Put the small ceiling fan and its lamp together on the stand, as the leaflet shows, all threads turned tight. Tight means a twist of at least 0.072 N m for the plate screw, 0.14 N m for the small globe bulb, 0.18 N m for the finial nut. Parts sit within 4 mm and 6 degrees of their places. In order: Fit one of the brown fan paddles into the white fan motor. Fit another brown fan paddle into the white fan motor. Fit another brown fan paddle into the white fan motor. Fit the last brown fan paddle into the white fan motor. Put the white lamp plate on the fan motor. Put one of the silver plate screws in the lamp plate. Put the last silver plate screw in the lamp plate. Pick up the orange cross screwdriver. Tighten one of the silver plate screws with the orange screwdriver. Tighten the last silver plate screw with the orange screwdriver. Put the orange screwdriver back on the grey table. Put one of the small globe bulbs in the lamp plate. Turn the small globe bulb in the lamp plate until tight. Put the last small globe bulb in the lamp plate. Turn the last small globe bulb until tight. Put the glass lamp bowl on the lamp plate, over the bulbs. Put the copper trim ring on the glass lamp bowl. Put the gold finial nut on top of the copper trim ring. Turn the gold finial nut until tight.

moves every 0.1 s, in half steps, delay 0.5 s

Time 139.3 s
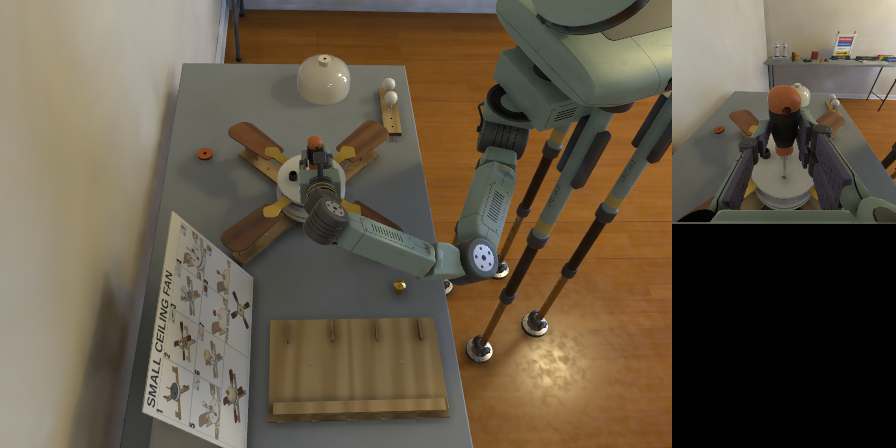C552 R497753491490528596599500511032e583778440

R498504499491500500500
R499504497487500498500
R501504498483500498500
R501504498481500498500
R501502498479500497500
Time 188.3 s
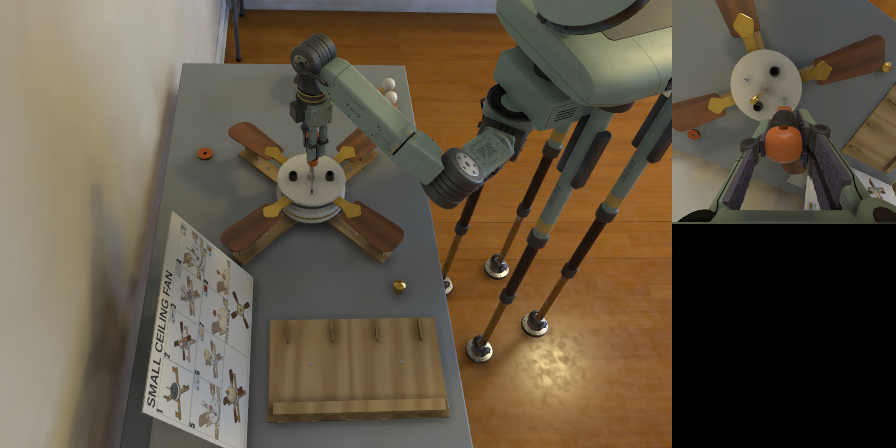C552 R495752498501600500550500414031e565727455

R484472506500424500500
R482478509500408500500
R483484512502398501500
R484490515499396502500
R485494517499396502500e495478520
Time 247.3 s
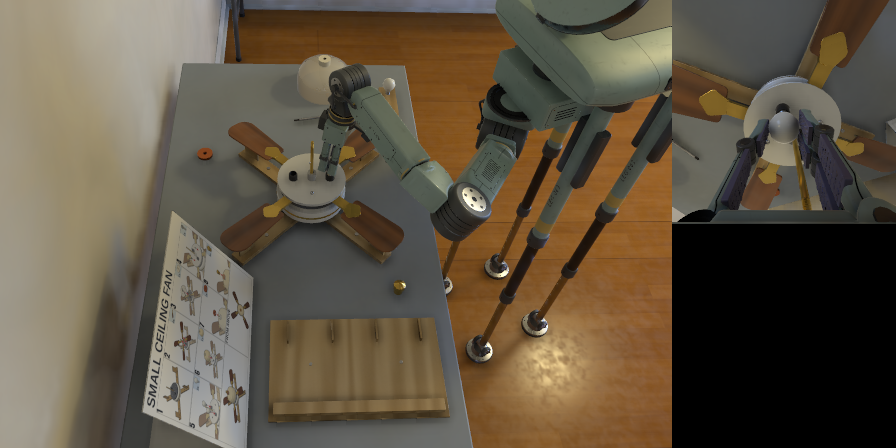C552 R508777511488599500461496408036e572742446

R500500500506430505500
R500500500513400502500
R500500500517384502500
R500500500517384502500
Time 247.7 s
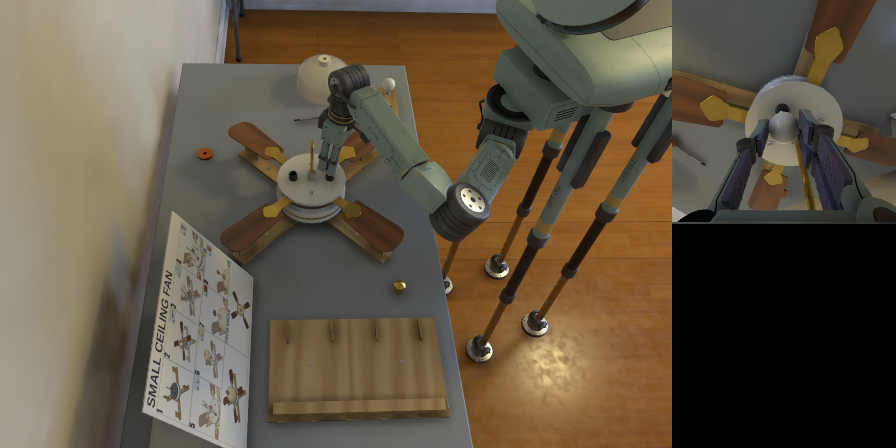C552 R508777511489599500460496409037e571743446

R500500500515384501500
R500500500515384501500
R500500500515382501500
R500500500517382502500e506490501
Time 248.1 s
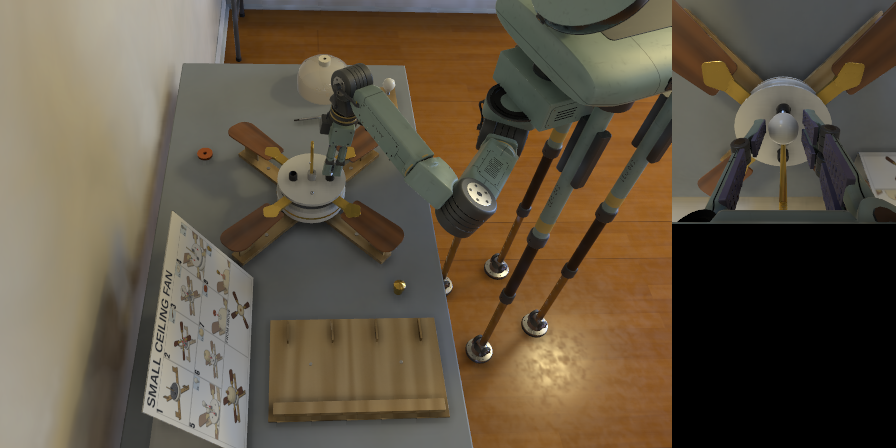C552 R508777511487599499526503404045e574737446

R500500500516382503500e504496500
R500500500517384502500e496508500
R500498500515382501500
R500500500515382501500e496506498
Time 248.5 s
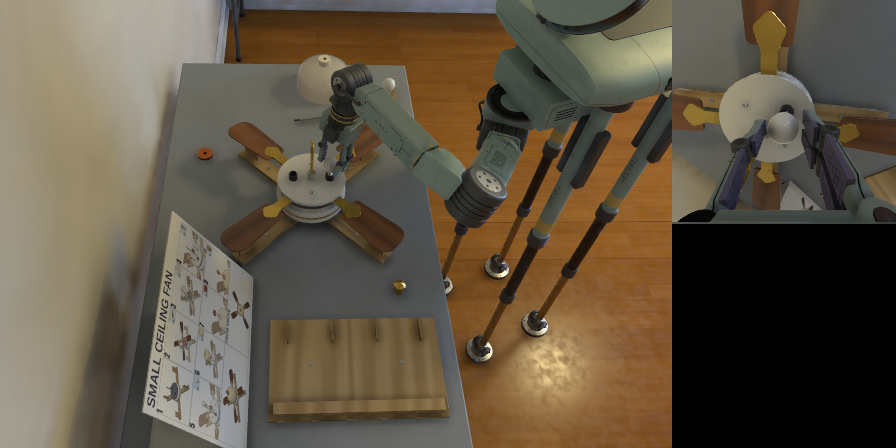C552 R508778511487599499584510448045e577731447

R500500500515380501500e498504499
R500502500517384502500e498506499
R500500500515380501500e503498499
R500500500515382501500e502496501
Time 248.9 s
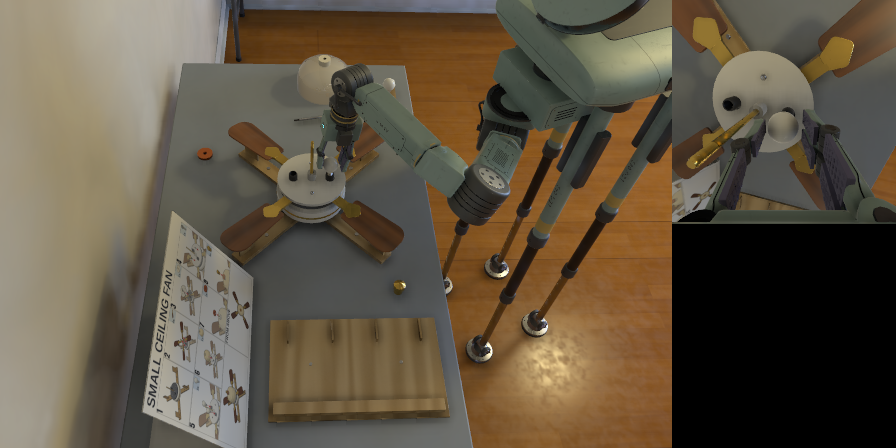C552 R508777511487599500594513531045e578730447

R500500500515382501500e501502498
R500500500514384502500e504494500
R500500500514382502500e498504499
R500500500515382501500
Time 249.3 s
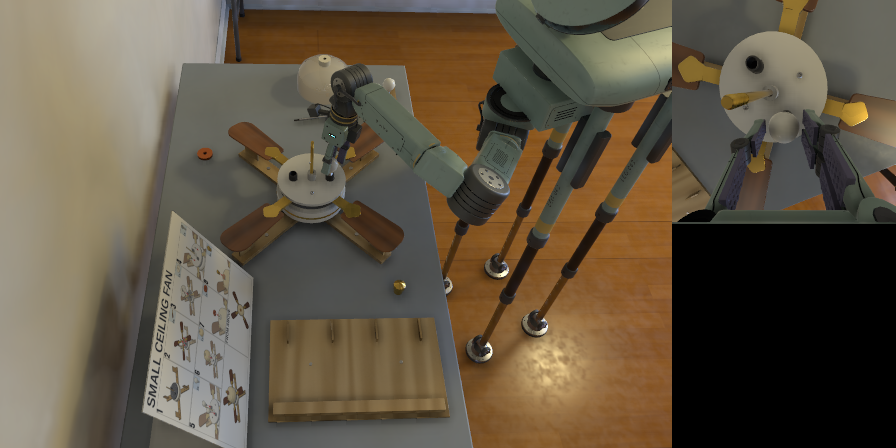C552 R508778511487599499537505593045e578730447

R500500500517380502500e498504499
R500498500515384501500e498502499
R500500500513402500500
R498500499509426495489
